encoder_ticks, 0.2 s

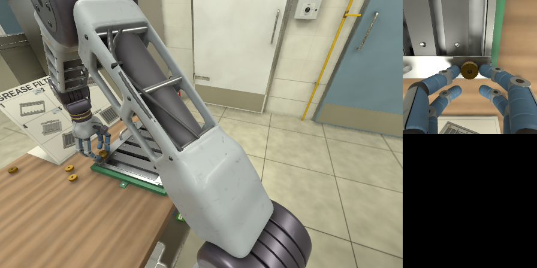R joints -1 41 91 1 49 -112, 904 17 57, 0 1 -100, -40 92 1, 28, tips 18 -22 147, 18 22 147, -18 22 146, -18 -22 146. Torso joints 392. Base. Camera 277 126 535, 53 -58 -62, -74 -67 0
2033,2511,3080,2056,2601,770,28,18,-22,147,18,22,147,-18,22,146,-18,-22,146,392,0,0,2048

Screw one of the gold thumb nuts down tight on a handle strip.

2023,2503,3096,2051,2594,421,8,18,-17,147,18,18,147,-18,19,146,-18,-17,146,392,0,0,2048
